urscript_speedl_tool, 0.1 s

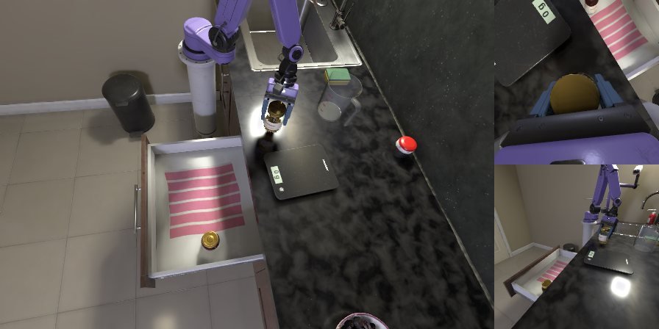R 157 683 525, -9 90 -42, -98 0 22, 67. Camera 1663, 8 89 45, 100 -9 0

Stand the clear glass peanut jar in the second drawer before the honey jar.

speedl(in_tool([0.044, -0.002, -0.096, 0.00, 0.00, 0.00]), a=5)
rq_move(100)
